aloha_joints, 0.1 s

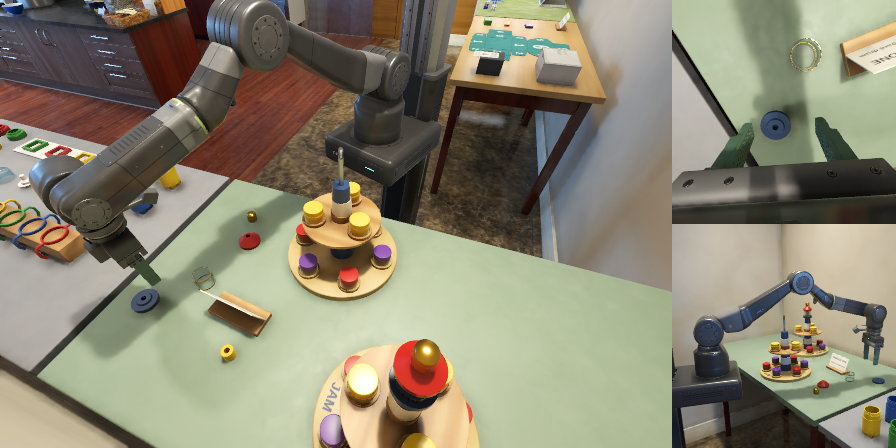R joints 0 72 33 0 78 1, 778 -63 109, -6 0 -100, 1 100 0, 72. Torso joints 458. Base. Camera 800 498 626, -51 -48 -72, -66 75 -3
[-0.002, 1.262, 0.574, 0.005, 1.361, 0.013, 0.66, 0.458, 0.000, 0.000, 0.000]

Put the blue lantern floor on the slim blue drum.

[0.018, 1.339, 0.467, 0.001, 1.338, -0.024, 0.66, 0.458, 0.000, 0.000, 0.000]
